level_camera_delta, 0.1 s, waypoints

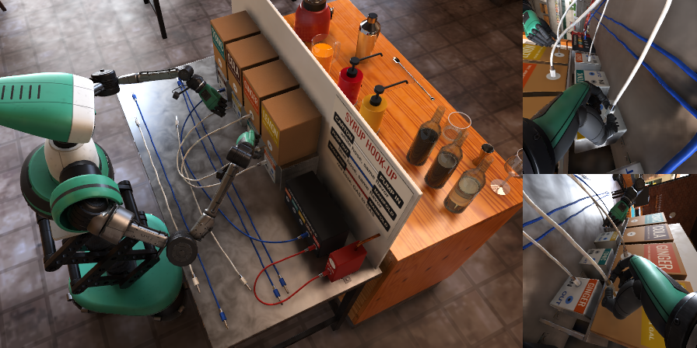R -20 1209 912, 56 78 29, -44 -2 90, 3, tips 18 34 106, 19 59 108, 7 46 62, -10 44 55, -22 42 51. L -164 1339 1221, 58 79 21, -39 4 92, 3, tips 17 -34 106, 18 -59 108, 7 -45 62, -10 -43 56, -22 -42 51. Base. Camera 2192, 0 83 56, 100 0 0

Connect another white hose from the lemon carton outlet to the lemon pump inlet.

R510500503500500500497t501509495i501491496m500500500r500500499l501500500 L510501505501500498497t502489494i502510495m500500499r500500499l500500500 B500500500
